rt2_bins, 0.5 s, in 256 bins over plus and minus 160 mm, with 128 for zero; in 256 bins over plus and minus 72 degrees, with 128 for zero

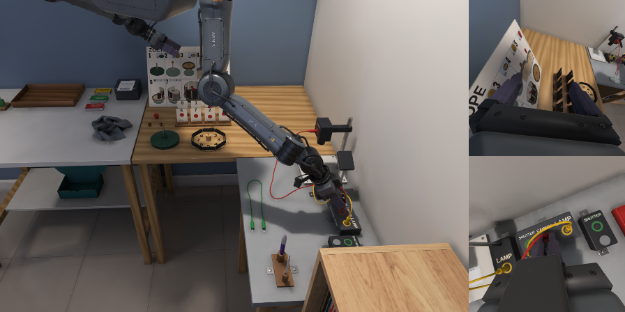R 29 -712 79, 21 -57 -79, -94 -35 0, 10. L 398 218 293, 39 -76 -52, -85 -51 10, 94. Base. Camera -847 -777 897, 69 37 -62, 49 -87 2

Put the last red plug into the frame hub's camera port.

0 130 125 127 128 128 128 254 128 128 128 128 128 128 0 128 128 128
